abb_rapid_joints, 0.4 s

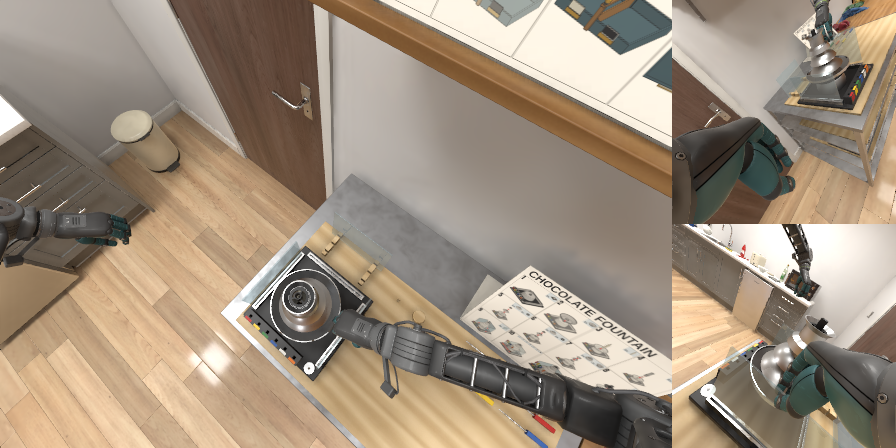R joints 7 47 -70 124 15 -38 17, 227 -22 215, -3 14 -99, 49 86 10, 0, tips 15 39 124, 21 54 125, 4 52 125, -12 49 121. L joints 29 60 -33 47 108 -78 -104, 457 581 261, -1 0 -100, -34 94 1, 14, tips 15 -32 124, 21 -61 125, 4 -61 125, -13 -61 122. Torso joints 646. Base. Head 0 68. Camera 217 0 984, 37 0 -93, 0 -100 0
T_ROB_R: MoveAbsJ [6.6,47.4,-69.8,124.0,15.5,-37.7,16.5], vmax, fine, tool0;
T_ROB_R: g_MoveTo 0.0;
T_ROB_R: Set_thumb [15.4,39.3,123.8];
T_ROB_R: Set_index [21.1,54.3,125.2];
T_ROB_R: Set_middle [3.7,52.2,124.9];
T_ROB_R: Set_ring [-12.2,49.0,121.5];
T_ROB_L: MoveAbsJ [28.6,59.9,-33.0,46.9,108.2,-78.3,-104.0], vmax, fine, tool0;
T_ROB_L: g_MoveTo 13.8;
T_ROB_L: Set_thumb [14.9,-32.3,124.2];
T_ROB_L: Set_index [21.2,-61.4,125.2];
T_ROB_L: Set_middle [3.8,-60.9,125.2];
T_ROB_L: Set_ring [-12.9,-61.1,121.7];
Set_torso [645.6];
Set_base [0.0,0.0,0.0];
Set_head [-0.1,68.2];

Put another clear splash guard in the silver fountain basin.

T_ROB_R: MoveAbsJ [6.3,46.1,-70.0,123.3,14.7,-38.3,16.7], vmax, fine, tool0;
T_ROB_R: Set_thumb [15.1,54.3,117.8];
T_ROB_R: Set_index [20.0,45.2,121.5];
T_ROB_R: Set_middle [3.8,50.3,124.2];
T_ROB_R: Set_ring [-11.7,47.6,120.3];
T_ROB_L: g_MoveTo 14.1;
T_ROB_L: Set_thumb [14.9,-32.1,124.2];
T_ROB_L: Set_index [21.3,-61.2,125.2];
T_ROB_L: Set_ring [-12.8,-61.2,121.6];
Set_base [-0.1,-0.1,0.0];
Set_head [-0.3,68.2];
